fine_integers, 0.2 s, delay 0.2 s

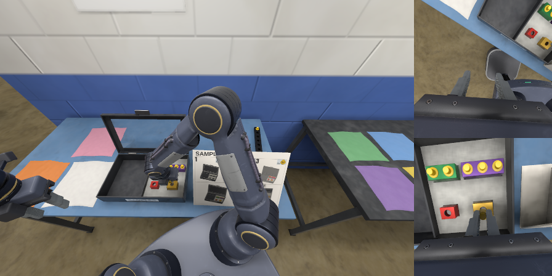R 384 15 108, 17 -8 -98, -42 -91 0, 12. L 316 323 331, 0 0 -100, 1 -100 0, 50. Base. Head -24 49. Camera 43 -31 751, 60 -27 -75, -41 -91 0
38363,1479,10824,30140,-6663,2872,1198,31632,32288,33064,31388,156,-8,4961,0,0,0,-4204,8515

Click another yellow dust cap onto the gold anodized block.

38418,1439,8716,30146,-6663,2887,2,31626,32273,33064,31392,155,-6,4961,8,2,1,-4200,8516
